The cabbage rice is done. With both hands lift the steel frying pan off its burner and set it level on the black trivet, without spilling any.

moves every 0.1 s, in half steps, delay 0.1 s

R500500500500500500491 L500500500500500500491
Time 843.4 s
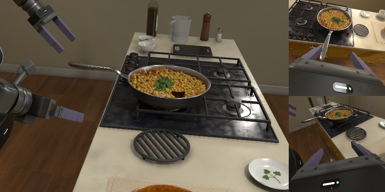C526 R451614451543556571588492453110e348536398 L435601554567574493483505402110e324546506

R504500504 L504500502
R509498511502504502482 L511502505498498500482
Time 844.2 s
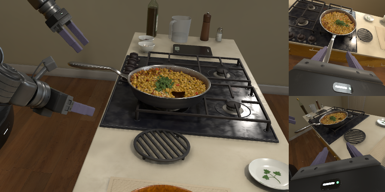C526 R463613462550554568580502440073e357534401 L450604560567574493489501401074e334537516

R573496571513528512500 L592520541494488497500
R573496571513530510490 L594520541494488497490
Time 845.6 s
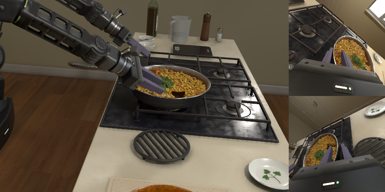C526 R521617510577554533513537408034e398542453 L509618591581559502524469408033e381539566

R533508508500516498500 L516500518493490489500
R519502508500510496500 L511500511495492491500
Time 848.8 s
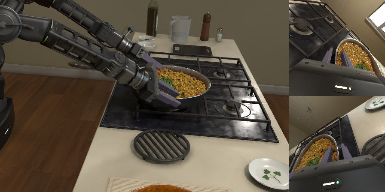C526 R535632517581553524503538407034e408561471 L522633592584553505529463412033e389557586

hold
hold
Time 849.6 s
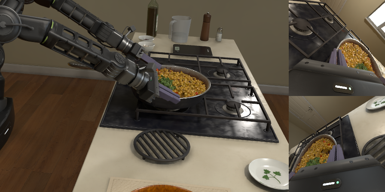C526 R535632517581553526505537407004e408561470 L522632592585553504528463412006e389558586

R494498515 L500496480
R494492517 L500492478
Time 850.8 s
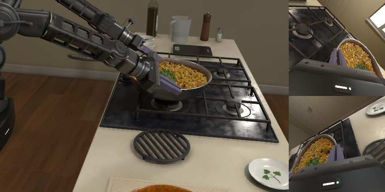C526 R535624517581554524504536407004e409557465 L522624592584554507531463412006e390547575

hold
hold
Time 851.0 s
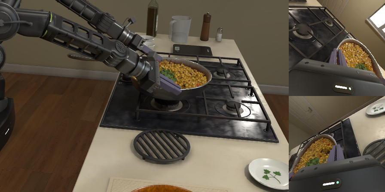C526 R535624517581554524504536407004e408557465 L522624592584554507531464412006e390547574

hold
hold
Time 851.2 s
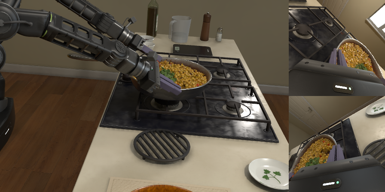C526 R535624517581554524504536407004e408557465 L522624592584554507531464412006e390547574

hold
hold
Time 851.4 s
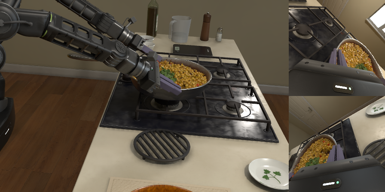C526 R535624517581554524504536407004e408557465 L522624592584554507531463412006e390547574

hold
hold
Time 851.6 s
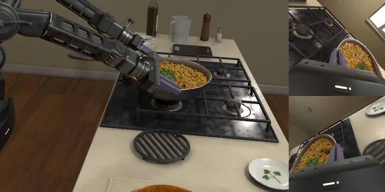C526 R535624517581554524504536407004e408557465 L522624592584554507531463412006e390547574

hold
hold
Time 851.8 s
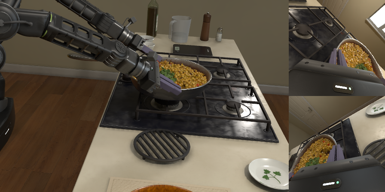C526 R535624517581554524504536407004e408557465 L522624592584554507531463412006e390547574

hold
hold
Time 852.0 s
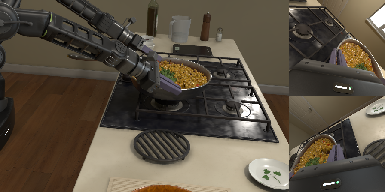C526 R535624517581554524504536407004e408557465 L522624592584554507531463412006e390547574

R491480511 L501482472
R490480503 L502482464
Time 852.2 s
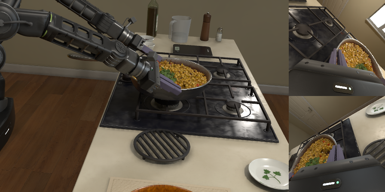C526 R535624517581554524504536407004e408557465 L522624592584554507531463412006e390547574

R487482490504504500500 L501482452498506496500
R484484478502506500500 L503484440498508496500
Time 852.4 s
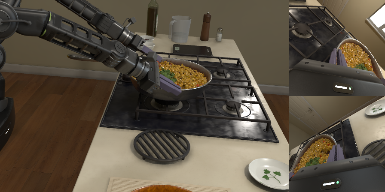C526 R535624515581554524504536407004e408556465 L522624590584554506531463412006e390547575

R484482466502508500500 L502484430498508498500
R481484456504508500500 L501484418500510498500
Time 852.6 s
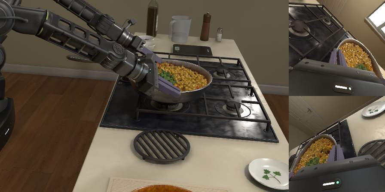C526 R534624511581554523503536407004e406555465 L522624586584554505529463412006e389548576

R478486441504508500500 L503482404500512496500
R477486433502510500500 L500484395498512496500
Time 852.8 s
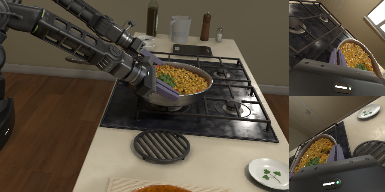C526 R532624504582553522501537407004e404552464 L522624578584554503527464411006e389548576

R478486427502510500500 L500484389498512498500e509498493
R478486425502510500500 L501486387498512498500e515496488
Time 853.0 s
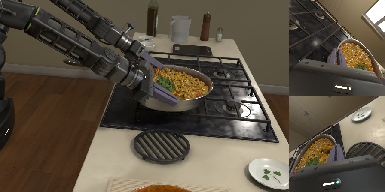C526 R530624494582553519498536407004e401549464 L522624569584554501525463410006e389548577

R478488425502510500500 L501486387498512498500
R478488425502510500500e483482486 L499484387500512496500
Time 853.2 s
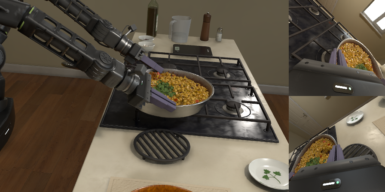C526 R528624484583553517496536407004e398547463 L522625559584554499522463410006e390548576

R478488427502510500500e486482480 L497484387500512496500
R478488425504510500500e489482477 L497486387498512498500
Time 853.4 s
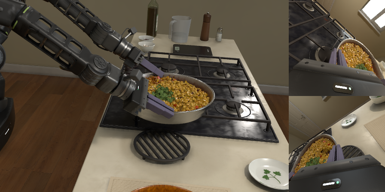C526 R526624474583553514493536407004e396545462 L522625550584554497520463409006e392549575

R480490427504510500500e491484477 L497486387498512498500
R482492430502510500500e494486479 L498486391498512498500
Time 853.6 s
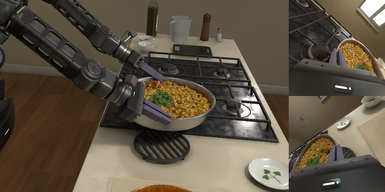C526 R523625464584554512490537407004e394543459 L522625540584554494517463409006e395549575

R483496440502510500500e496492483 L497492399498512498500
R485500450502508500500e501496490 L494498409498512498500
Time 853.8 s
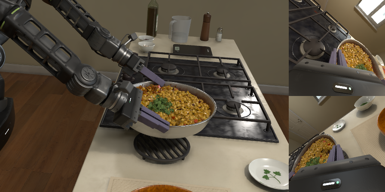C526 R521625455584553510488536408004e394541457 L522626531584554492515463408006e398551574

R488508460502506500500e506502499 L493504421
R491512471502506498500e509508505 L494508431498508496500
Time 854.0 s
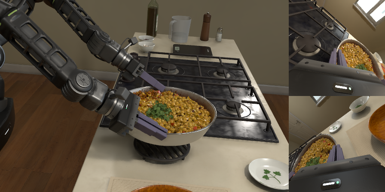C526 R520627448584554508486536408004e393541456 L522628524583555490513463408006e401553574

R496518485502506500500e513512512 L494514445500508496500
R496522498 L495516457
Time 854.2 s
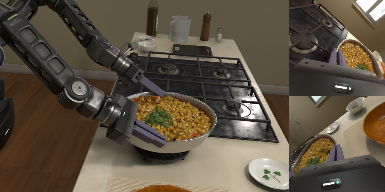C526 R519630444585553507485536408004e395542456 L522631519583554489512463408006e405556575

R499522508 L494516467498506498500
R498522514 L493518473
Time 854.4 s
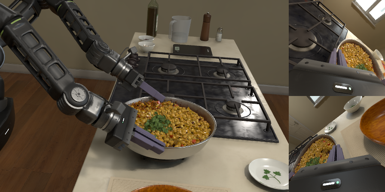C526 R518634442584553506484536408004e397544458 L522634518583554489512463408006e408559575

R500518516504502500500 L493512477
R500512518 L495506477
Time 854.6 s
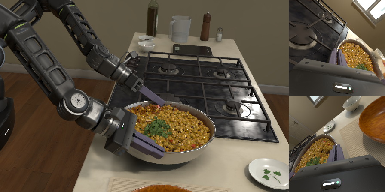C526 R518637442584553506484536408004e399546460 L522638517583554488511463408006e410561577

R500504518 L495500477
R500500516 L495494477
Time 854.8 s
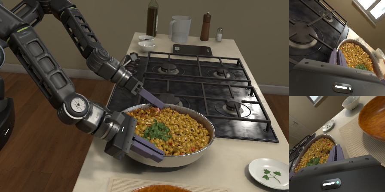C526 R518640442584553506484536408004e400548462 L522640517583554488511463408006e411563577

R500496514 L492496483
R501496510 L493498487
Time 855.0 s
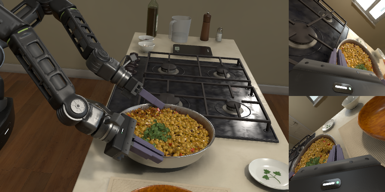C526 R518640442584553506484537408004e401548462 L522640517584553488511463408006e411564578

R502498504 L493498493
R500498498 L492498499
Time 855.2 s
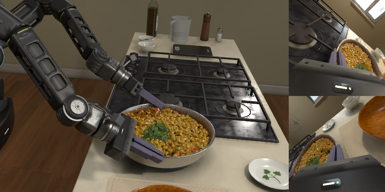C526 R518640442585553507485537408003e401548462 L522640517584553487509463408006e411565578

R500498496 L494498499
hold
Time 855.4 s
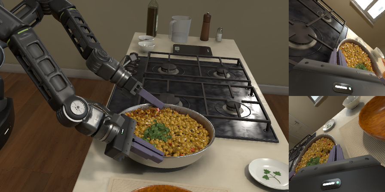C526 R518640442585553508485537408003e401548461 L522640517584553486508463408006e411565579

hold
hold
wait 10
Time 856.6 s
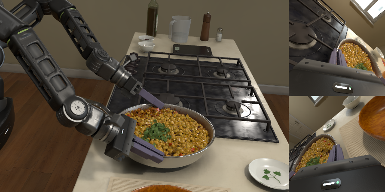C526 R518640442585553508486537408003e402548461 L522640517584553486508463408006e410565579

R498498496500506502518 L496498500500498502515
hold
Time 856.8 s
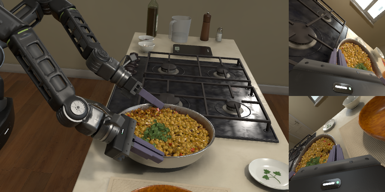C526 R518640442585553508485537408003e402548461 L522640517584553486508463408006e410565579

L496498500500498500500
hold
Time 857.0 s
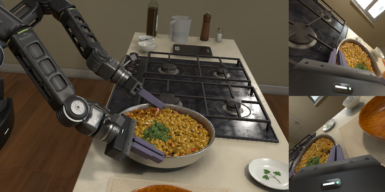C526 R518640442585553508485537408005e401548461 L522640518583553486509463408013e410564579

hold
hold
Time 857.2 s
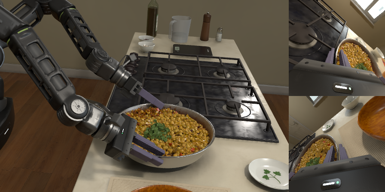C526 R518640442584553507484537409021e401548461 L522640518584553486509462408021e410564579

R498494498 L498494500
R499486494 L498486504
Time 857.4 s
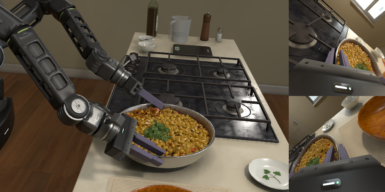C526 R518640442584554506483537409021e401548461 L522640518584553486509462408021e410564579

R497476488500500500503 L495474508500500500504
R494462483 L494460513
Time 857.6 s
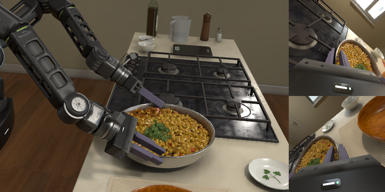C526 R518638441584554506483537409021e401547460 L522638518584553487509462408021e410563578

R489450477500500498522 L492450519500500500523
R479440471 L483440526
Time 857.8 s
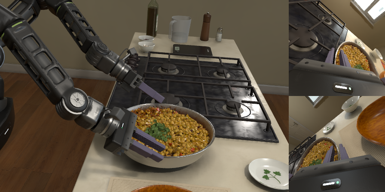C526 R518633439584553506483537409021e399544457 L521633520584553486509462408026e407560577

R472436467500500500540 L472434533500500500531
R462430460 L463430540
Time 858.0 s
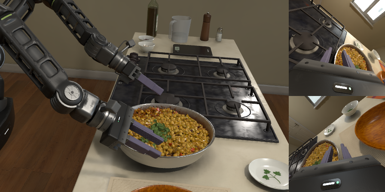C526 R515627436585553506483537409036e394540452 L519627524584553486509462408044e401554576

R457428457500500500537 L459428542500500500528
R456432459 L457432539
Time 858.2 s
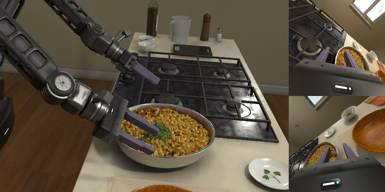C526 R511619431585553506483537409054e388535444 L515619529584553487509462408062e393546572

R464444464 L464442534
R475464475 L477464522
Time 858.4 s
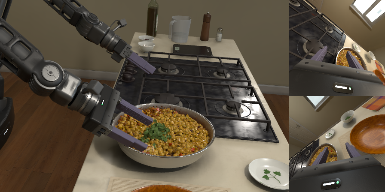C526 R506612427585553506483537409072e379531433 L511612533584553487509462408077e383538564

R485478486 L487482513
R491486493 L489488511
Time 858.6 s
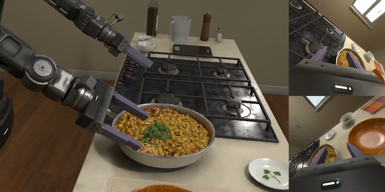C526 R504609425585553506483537409078e374530426 L509609535583553486509462408077e378534557

L491490505
hold
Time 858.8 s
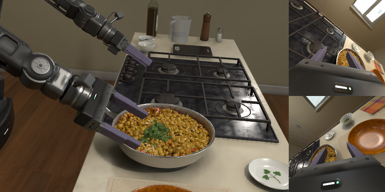C526 R503607424585553506483537409078e372530422 L508607536583554487510462408077e377533554

hold
L498500502
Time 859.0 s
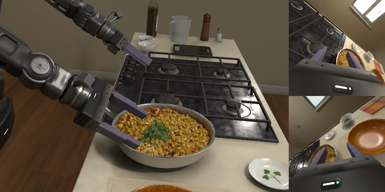C526 R503608424585553506483537409078e372530422 L508607536583554487509462408077e376533554

hold
hold
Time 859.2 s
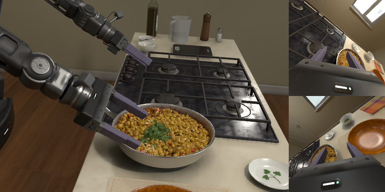C526 R503608424585553506483537409078e372530422 L508607536583554487509462408077e376533554

hold
R498498500
R498498502
hold
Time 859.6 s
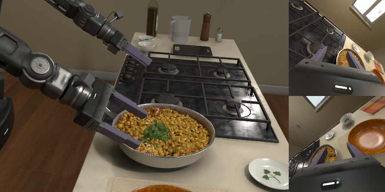C526 R503607424585553506483537409078e372530422 L508607536583554487509462408077e376533554

hold
L498498500500500500500
hold
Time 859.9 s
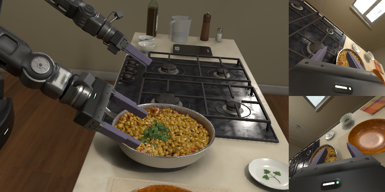C526 R503607424585553506483537409078e372530423 L508607536583554487509462408077e376533554

hold
hold
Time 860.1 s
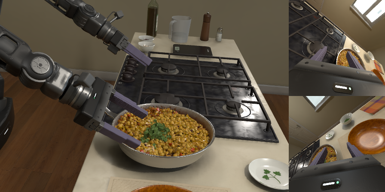C526 R503607424585553506483537409078e372530423 L508607536583554487509462408077e376533554

hold
hold
